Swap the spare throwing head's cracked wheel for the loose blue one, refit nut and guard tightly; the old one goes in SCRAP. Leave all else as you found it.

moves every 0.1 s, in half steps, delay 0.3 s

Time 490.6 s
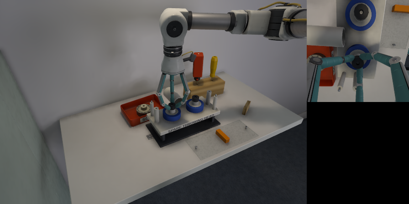C536 R513616405501600500495500400019t500485698i514503698m487514699e600548417

hold
hold
hold
Rt501518494i471500490m519471488
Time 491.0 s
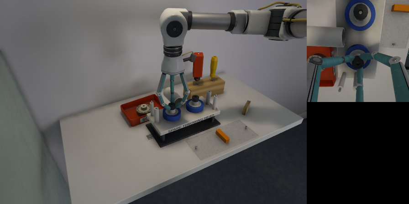C536 R513616405501600500497500400019t500485698i514503698m487514699e600548417

Rt500507498i489500497m507490497
Rt500499500i500501500m499500500
Rt500499500i501501500m498500500
Rt500498500i501502500m497499500
Rt500498500i501502500m497499500
Rt500495500i504505500m495501500
Rt500493500i507509500m493501500
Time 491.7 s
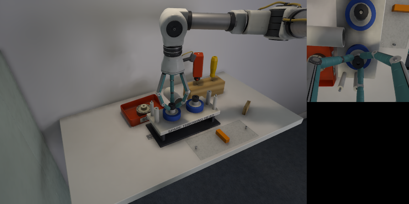C536 R513616405501600500496500400024t500483699i517503699m485516699e600548417

Rt500494501i505507501m495499501
Rt500496501i503505501m497498501
Rm499498500
Ri500501500
